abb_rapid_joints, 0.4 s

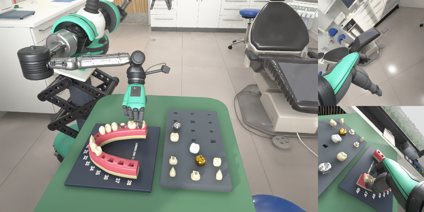R joints 78 96 -61 116 56 -98 104, 441 -528 74, 0 0 -100, 8 -100 0, 12, tips 15 27 124, 15 63 126, 7 45 62, -10 42 56, -22 42 51. L joints 8 75 60 118 87 -105 16, 408 435 279, 0 0 -100, -100 0 0, 96, tips 15 12 123, 21 -106 124, 4 -106 125, -13 -107 122, -28 -104 102. Torso joints 114. Base. Camera 584 -1186 584, -10 83 -55, 99 11 -1
T_ROB_R: MoveAbsJ [78.0,95.8,-61.4,116.0,56.2,-98.0,104.5], vmax, fine, tool0;
T_ROB_R: g_MoveTo 12.0;
T_ROB_R: Set_thumb [15.0,27.0,124.4];
T_ROB_R: Set_index [15.1,62.9,125.6];
T_ROB_R: Set_middle [6.7,45.2,62.4];
T_ROB_R: Set_ring [-10.1,42.4,56.1];
T_ROB_R: Set_little [-21.7,41.6,50.7];
T_ROB_L: MoveAbsJ [8.4,75.5,59.6,118.3,86.8,-105.1,16.3], vmax, fine, tool0;
T_ROB_L: g_MoveTo 96.0;
T_ROB_L: Set_thumb [15.0,12.0,123.1];
T_ROB_L: Set_index [21.1,-105.7,124.2];
T_ROB_L: Set_middle [4.0,-106.2,125.3];
T_ROB_L: Set_ring [-12.5,-106.9,121.5];
T_ROB_L: Set_little [-28.2,-104.4,102.2];
Set_torso [114.2];
Set_base [0.0,0.0,0.0];

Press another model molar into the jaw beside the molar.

T_ROB_R: MoveAbsJ [76.6,95.4,-62.7,115.3,55.4,-95.9,105.5], vmax, fine, tool0;
T_ROB_R: g_MoveTo 0.0;
T_ROB_R: Set_thumb [17.2,45.4,119.3];
T_ROB_R: Set_index [18.6,45.0,119.6];
T_ROB_R: Set_middle [6.7,45.2,62.3];
T_ROB_R: Set_ring [-10.6,42.0,56.6];
T_ROB_R: Set_little [-21.1,40.7,51.4];
T_ROB_L: MoveAbsJ [8.4,76.1,59.2,118.3,87.0,-104.7,16.8], vmax, fine, tool0;
